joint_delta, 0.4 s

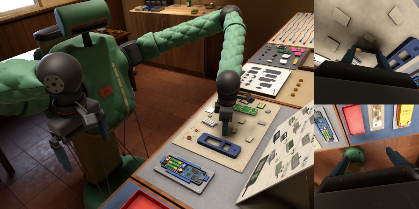R joints -1 117 21 122 -57 91 -142, 529 -438 260, 0 0 -100, 0 -100 0, 110. L joints 110 37 -109 114 -78 78 -88, 685 81 17, 0 0 -100, 32 -95 0, 59. Torso joints 492. Camera 954 -671 659, -53 65 -54, 81 57 -11

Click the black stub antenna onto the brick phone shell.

L511500511498511512504491
